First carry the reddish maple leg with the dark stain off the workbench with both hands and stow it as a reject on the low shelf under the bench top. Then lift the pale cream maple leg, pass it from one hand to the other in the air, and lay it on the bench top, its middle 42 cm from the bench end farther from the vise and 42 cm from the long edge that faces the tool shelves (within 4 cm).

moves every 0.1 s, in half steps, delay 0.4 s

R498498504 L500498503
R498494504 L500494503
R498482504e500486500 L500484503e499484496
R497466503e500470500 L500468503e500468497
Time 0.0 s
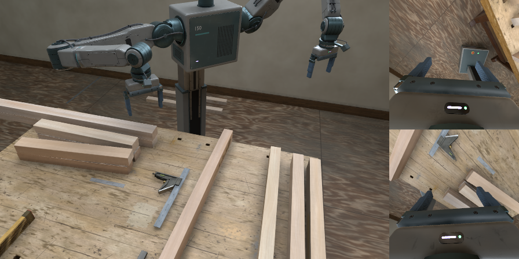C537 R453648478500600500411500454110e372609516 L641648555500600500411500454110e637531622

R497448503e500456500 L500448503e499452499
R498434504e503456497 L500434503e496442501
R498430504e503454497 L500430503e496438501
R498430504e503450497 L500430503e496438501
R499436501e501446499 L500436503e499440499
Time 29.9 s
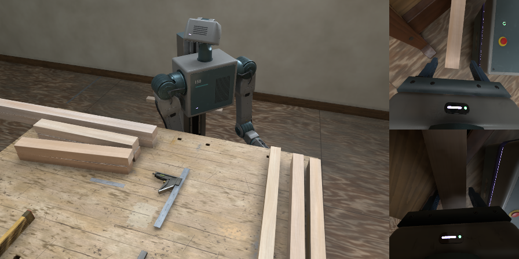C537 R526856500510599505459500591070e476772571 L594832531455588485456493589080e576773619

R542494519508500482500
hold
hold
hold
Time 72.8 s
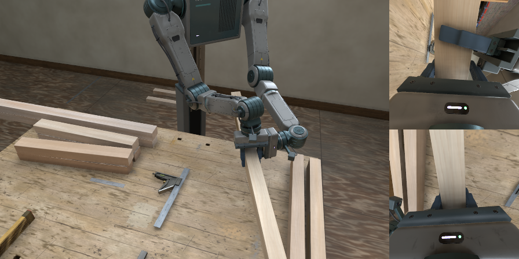C537 R550681439509598482400509498043e502657524 L542674453403509477491400500085e572648552

hold
hold
L505494509
L514494512
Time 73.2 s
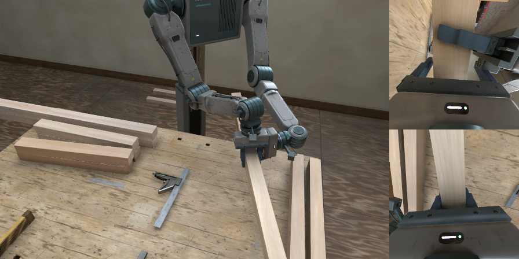C537 R550681439509598482400509498043e502657524 L542674454403509477491400501104e572648553

L533492516
L557490521
R497488506 L579488525
R489494502499502501500 L595486530
R475506496499506501500 L596484529
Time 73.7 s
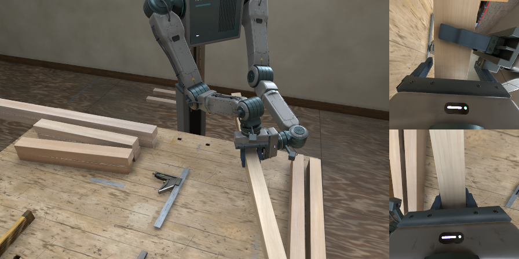C537 R550681439509598482400509498043e502657524 L543675454403509477491400501104e573649553

R457522488500510503500 L586486527
R436538480500514503500 L568486522
R419552473501516504500 L547490519
R408560467501518504500 L528492513
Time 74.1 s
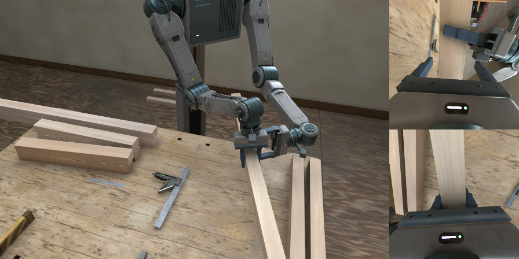C537 R549681438509598481400509499043e502657524 L556674457403509477491400501104e579649554

R404562465501518504500
R403564467501518504500 L504494507
R403562467500518506500
R405560467500518506500
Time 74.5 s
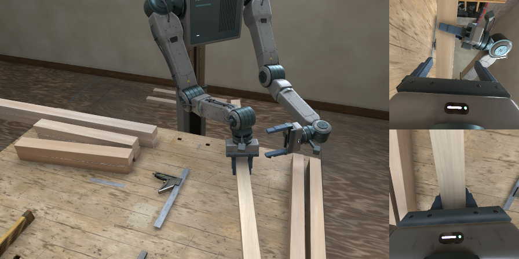C537 R540689435505598481400507506043e496659523 L567672459403509477491400501104e586649556

R411558470500518506500
R416552473501516504500
R425544476501514504500
R437534481501510504500
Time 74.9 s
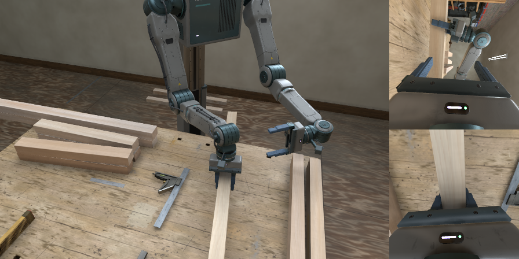C537 R525702428501598481402504517043e484662520 L568672460403509477491400501104e588649556

R450526486500508503500
R464514490500506503500
R476506495499506501500
R486496499499504501540
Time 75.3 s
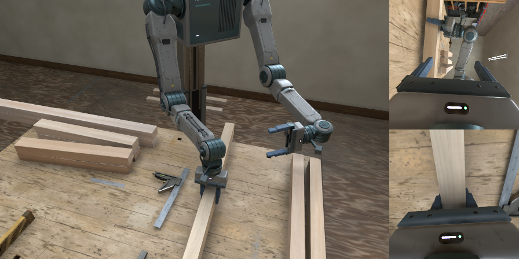C537 R512713423497598482403502526043e476662517 L568672460403509477490400501104e588649556

R489496502499504501540
R491496502499502501540
R494496503499502501540
R497500506500502500524 L500496503
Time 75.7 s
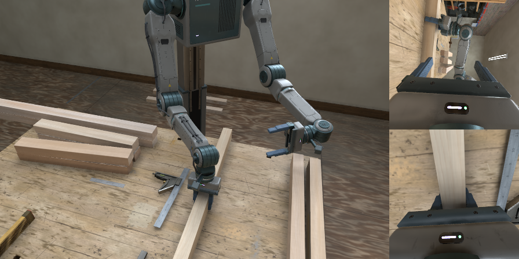C537 R506717421495598483404501529043e472661515 L568672460403509477491400501104e588649556

hold
hold
L501496504
R500492506
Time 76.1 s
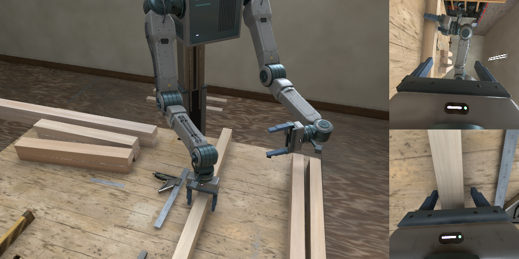C537 R505716421495598482405500530083e472661514 L568672460403509477491400501104e588648556

R501480507
R502456511
R503428516
R506402519
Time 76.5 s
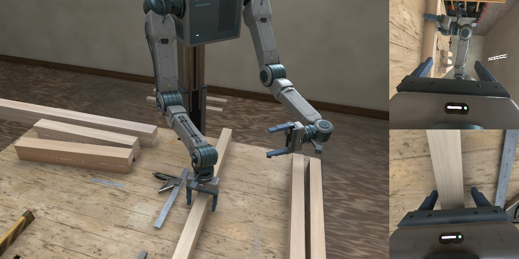C537 R505716421495598482405500530084e472661514 L568672460403509477491400501104e588648556

R506384522
R506382522
R506392522
R505414517
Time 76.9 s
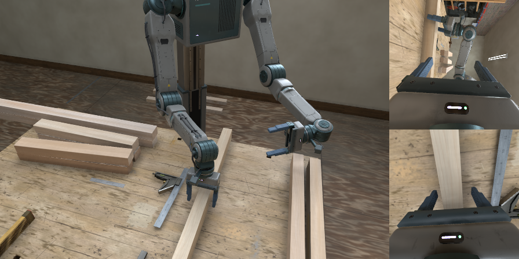C537 R505710422495598482405500530084e471662515 L568672460403509477491400501104e588649556

R504438513
R502460509
hold
hold
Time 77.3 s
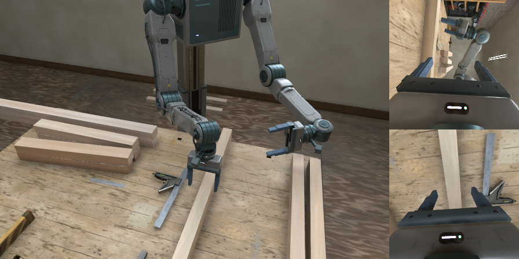C537 R506693425495598482405500530084e471662515 L568672460403509477491400501104e588649556

hold
hold
hold
R500496503
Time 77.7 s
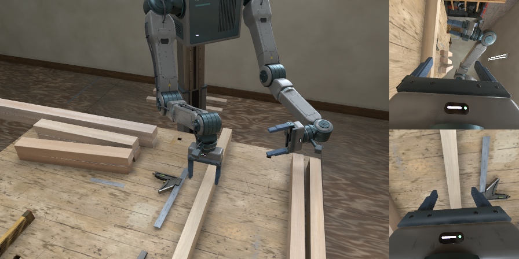C537 R507687426495598482405500530084e472661514 L568672460403509477491400501104e588648556

L501498501
R500498500 L501500501
hold
L501500501
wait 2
L500496503
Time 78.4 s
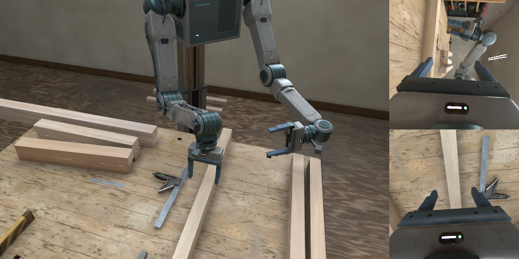C537 R507686426495598482405500530084e472661514 L568672460403509477491400501104e588648556

hold
hold
hold
hold
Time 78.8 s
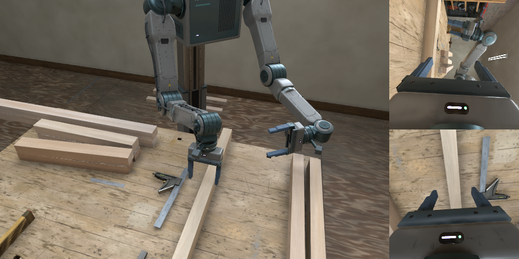C537 R507687426495598482405500530084e472661514 L568673460403509477491400501104e588648555

hold
hold
hold
hold
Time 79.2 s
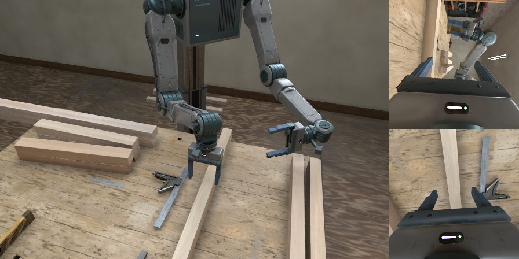C537 R507687426495598482405500530084e472661513 L568673460403509477491400501104e588648555

hold
hold
hold
hold
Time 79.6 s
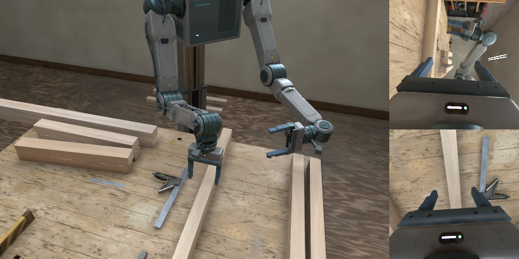C537 R507687426495598482405500530084e472661513 L568673460403509477491400501104e588648555

done
